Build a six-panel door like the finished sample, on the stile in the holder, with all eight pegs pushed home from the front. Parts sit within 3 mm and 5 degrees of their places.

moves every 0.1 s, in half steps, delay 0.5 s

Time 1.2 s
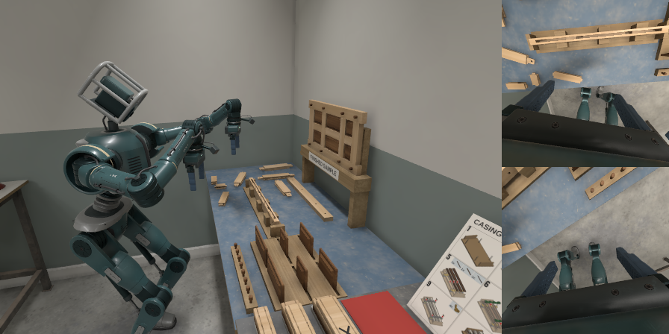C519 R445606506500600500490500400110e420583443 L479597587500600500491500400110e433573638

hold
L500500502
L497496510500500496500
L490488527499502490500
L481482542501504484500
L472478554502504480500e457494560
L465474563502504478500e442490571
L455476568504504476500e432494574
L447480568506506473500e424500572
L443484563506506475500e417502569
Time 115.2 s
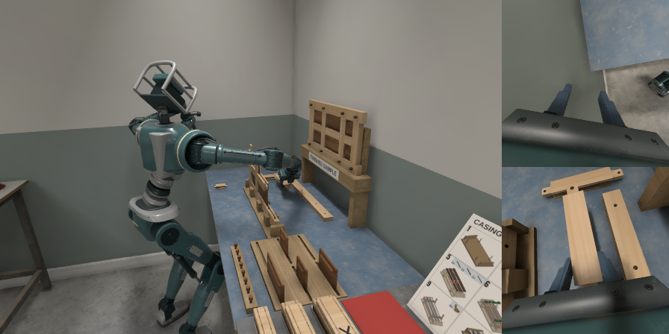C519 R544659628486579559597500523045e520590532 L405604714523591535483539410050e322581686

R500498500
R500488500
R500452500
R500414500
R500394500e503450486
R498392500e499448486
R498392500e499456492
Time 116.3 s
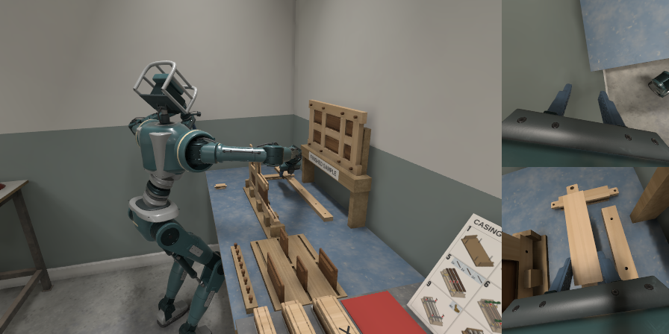C519 R544641628486579559597500523045e520581528 L405604714523591535483539410050e322581686

hold
B499500499
B498497492
B494492479
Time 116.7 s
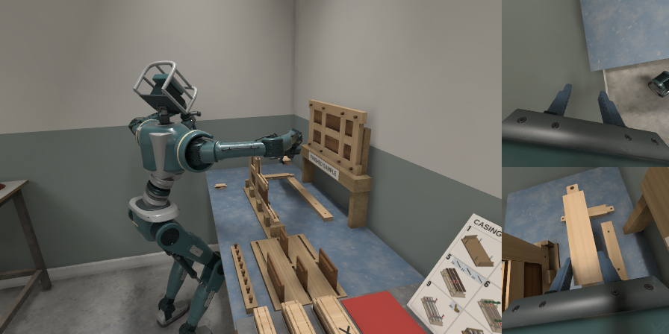C519 R544624628486579559597500523045e520576527 L405604714524591535483539410050e322581686

B490486464
B486482450
B483478439
B481475431
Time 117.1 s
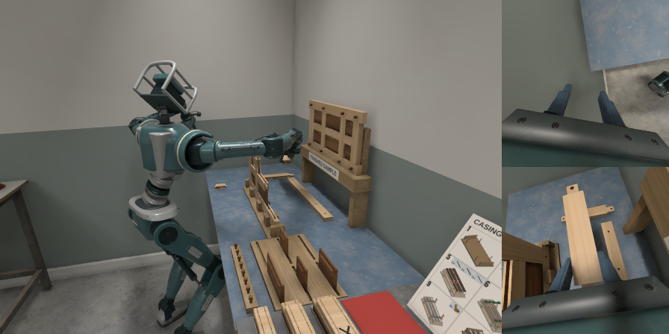C519 R544624627486579559598500522045e519576526 L405604714524591535482539410050e323581686

B479474426
B479474425
B479475428
B481476433
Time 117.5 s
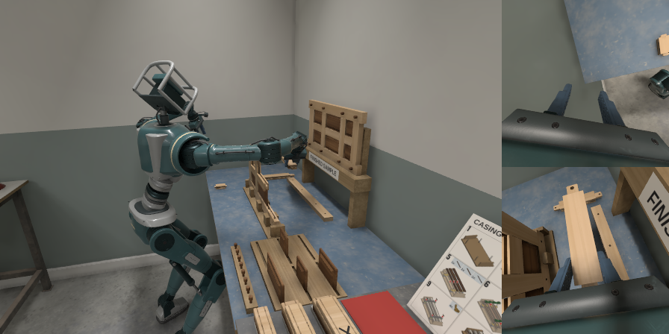C519 R551624597494579561600500509045e513576501 L425604703528591531470539413050e339581686

R500500500 B484479442
B488484455
B492489468
B496494483
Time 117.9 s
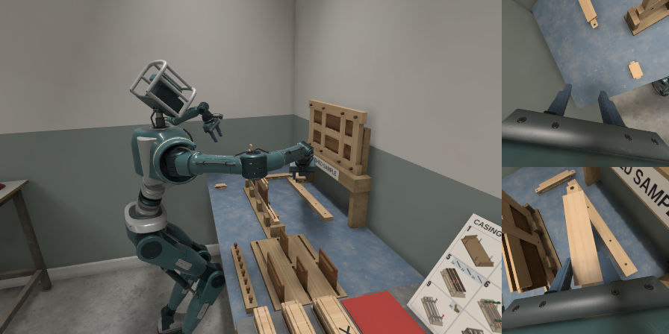C519 R553624549508579561599500487045e495576463 L453604679534591525452539422050e366581681

hold
hold
hold
hold
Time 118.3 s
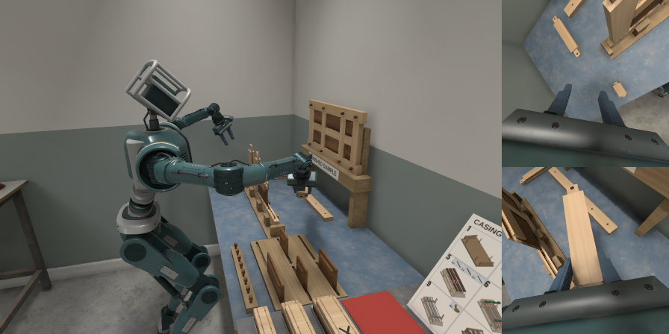C519 R549624517516579559596500473045e480576441 L468604660537591520441539429050e382581675

hold
hold
R500496500500500498500
R498484500497494492500
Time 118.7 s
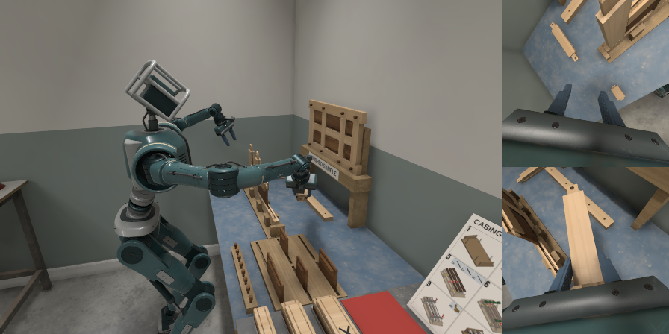C519 R549624516516579559596500472045e479576440 L469604659538591519441539430050e383581674

R498466502495488484500
R494432504492484479500
R490404505490482475500
R489392507490480471500e488454495
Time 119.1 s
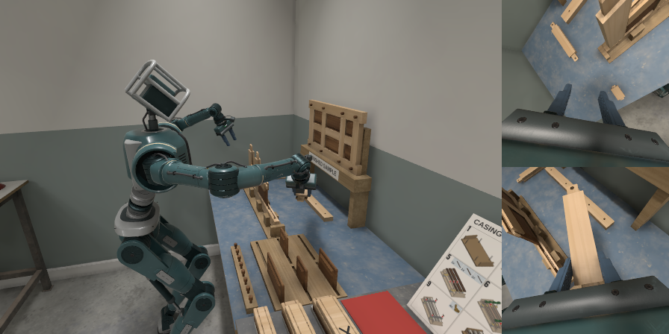C519 R549624516517579559596500472045e479576439 L469604659538591519441539430050e383581674

R487400509488478471500
R481418512486478471500
R475436514486478471500
R473452516486478471500
